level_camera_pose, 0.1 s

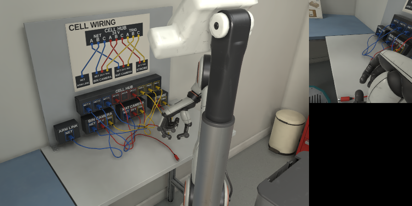R 93 695 960, -1 91 -41, -100 1 6, 8, tips 24 46 154, 25 88 157, 9 62 105, -14 57 94, -30 55 85. Base. Camera 772, 1 47 88, 100 -1 0
R523674490499591459400501506008t500500500i500500500m500500500r500500500l500500500 B500500500

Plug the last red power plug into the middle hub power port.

R525684489503590457400500492008r500500499
